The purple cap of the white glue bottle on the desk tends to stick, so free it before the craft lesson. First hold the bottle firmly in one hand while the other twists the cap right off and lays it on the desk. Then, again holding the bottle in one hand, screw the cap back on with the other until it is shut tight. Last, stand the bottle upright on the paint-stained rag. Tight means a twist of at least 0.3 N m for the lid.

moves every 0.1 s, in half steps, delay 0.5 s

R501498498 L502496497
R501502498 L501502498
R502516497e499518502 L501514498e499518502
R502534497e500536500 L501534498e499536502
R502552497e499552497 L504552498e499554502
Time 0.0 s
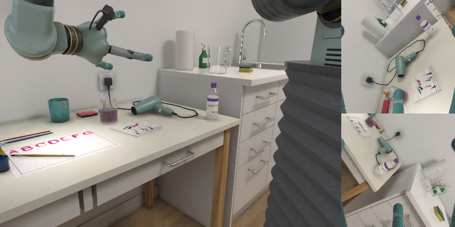C516 R618503440408507538532458585142t500418647i571541647m429541647e723528379 L470499413556507582577531445142t500582647i571459647m429459647e465431352

R503562499e499558497 L504562498e496562502
R503560499e499558497 L504560498e497562501
R501556498e500556500 L501556498e499558502
R501554498e500556500 L501552498e500556500
R502550497e499554502 L501548498e502552501
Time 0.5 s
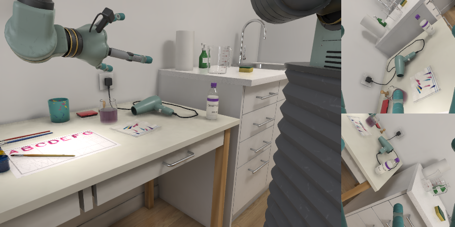C516 R618506440408507538532458585142t500418647i571541647m429541647e723530378 L470501413556507582577531445142t500582647i571459647m429459647e465434352

R504540498e500552507 L502538497e506544502
L502522497
hold
R501500498
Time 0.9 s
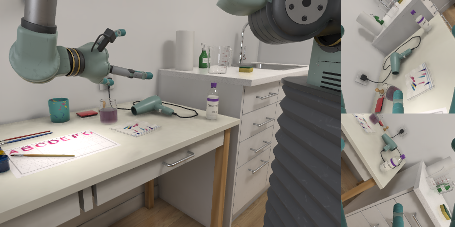C516 R618516440408507538532458585142t500418647i571541647m429541647e723539378 L470511413556507582577531445142t500582647i571459647m429459647e464443352

hold
hold
hold
R500500500t500501500i499500500m501500500 L506500499501502498500t500499500i499501500m501501500
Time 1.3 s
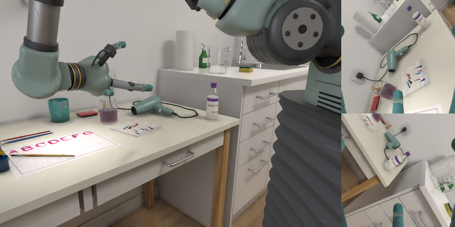C516 R618523440408507538532458585142t500418647i571541647m429541647e723547378 L470518413556507582577531445142t500582647i571459647m429459647e465451352

R491502506499502502500t500504501i495497502m505497502 L519504500502514494500t500496501i494503502m506503502
R479504515496504502500t500516505i479488506m521488506 L537510502505526489500t500484504i479512506m521512506
R469508523495504504500t500504500i497498500m503498500 L549512505505538484500t500496500i496502500m504502500
R464508527495504504500t500500498i502501497m498501497 L556508509508544484500t500495501i493504501m507504501
R464508527495506504500t500496497i506503496m494503496 L560502514509548486500t500480502i475515501m525515501
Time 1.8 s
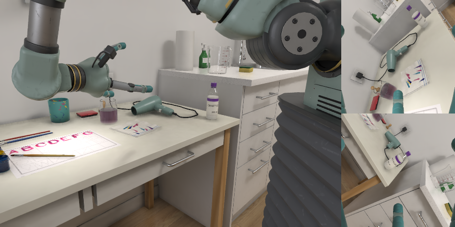C516 R618523440408507538532458585142t500418647i571541647m429541647e723547379 L470519413556507582577531445142t500582647i571459647m429459647e465451352

R465508525495506504500t500501499i501500498m499500498 L563496516509550489500t500500498i503499497m498499497
R467508526493506503500t500505499i497498499m503498499 L565494520510550492500t500503497i507496496m493496496
R466508528492506505500t500507500i496498500m504498500 L563494523512550496500t500499498i501499498m499499498
R464508527i496498500m504498500 L563494528512550500500t500475499i470517497m529517497
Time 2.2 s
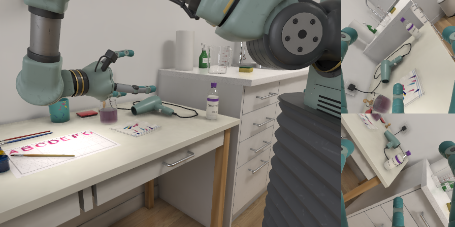C516 R614524443408507540534460585125t500427649i560535650m440535650e720550381 L476520413567502574571528435124t500573649i560465650m440466650e463455352

R464508527494506506500i496498500m504498500 L562494529512550503500t500496499i499500499m501500499
R464508527495506504500i496498500m504498500 L562492532514548509500i508495498m492495498
R465508525494506506500t500505500i496498500m504498500 L560492533514546511500t500504499i510494498m490494498
R468506525495504504500t500505500i496498500m504498500 L555492532514542511500t500501500i504498499m496498499
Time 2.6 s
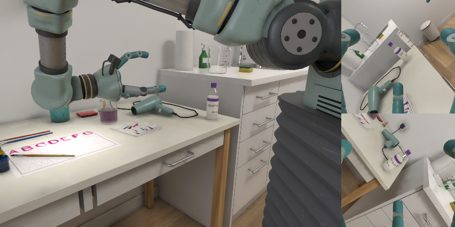C516 R609526447409506542537463585126t500429647i562535647m438535647e713555386 L486520416584494553553527420117t500569647i557467648m443467648e460463353

R472506522495504504500t500503500i496498500m504498500 L547492530513538513500e486622500
R474504519496504502500t500502500i496497500m504498500 L541492528513532513500t500498500i499500500m501501500e492674490
R475506517496504502500t500502500i497498500m503498500 L535490527515528514500i498501500e507704497
R476504516496504502500t500503500 L533490530514524516500e521692527
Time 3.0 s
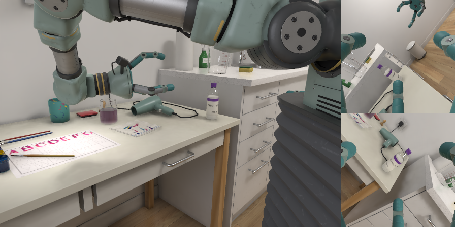C516 R603527452411505544540467585117t500433647i557533647m443533647e705559390 L496519420596492528529534410102t500561647i550471648m450471648e457473356

R475504517495504504500t500503500 L535492534514524518500t500496500i497502500m503502500e533658563
R474506522495504504500t500509500i487492500m513492500 L543494544517528522500t500495500i492505500m508505500e541614597
R471506524495504504500t500518499i474485497m526485497 L549492550520532524500t500481499i476514497m524514497
R467508526495506504500t500503500i496498500m504498500 L551490554521534527500t500498500i497502500m503501500
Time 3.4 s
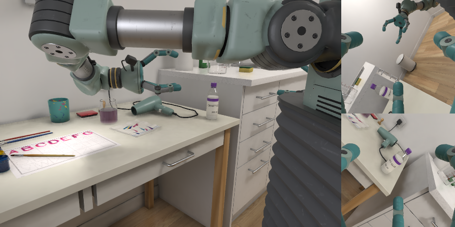C516 R598529456411505546543470585107t500437647i553530647m447531647e698562392 L504519424600497506506541409101t500559647i551470647m449471647e455490356

R465508525495506504500t500493500i511507500m489507500 L550488555524534529500t500501500i501499500m499499500
R462508526495506504500 L549486557525534532500t500503500
R465508525494504506500 L545486559526532533500t500499500i499500500m501500500
R464508527494504506500 L544486561528530534500t500489498i485509497m515509497
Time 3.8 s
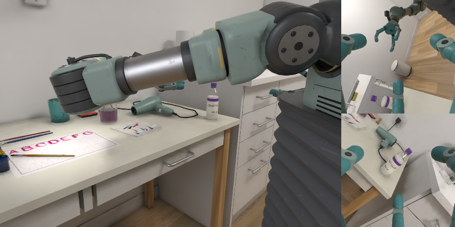C516 R593530459412504548545473585090t500445647i545526647m455526647e693565394 L509518429599507492489549413088t500553647i545474647m455474647e458517362

R464508527494504506500 L543486563528526534500t500496500i497502500m503502500
R464510527495506504500m499500500 L542486562531524534500t500496500i499501500m501501500
R465510525495506504500 L541486563531522534500t500491499i490506498m510506498
R465510525495506504500 L539486565533522535500t500496500i499501500m501501500
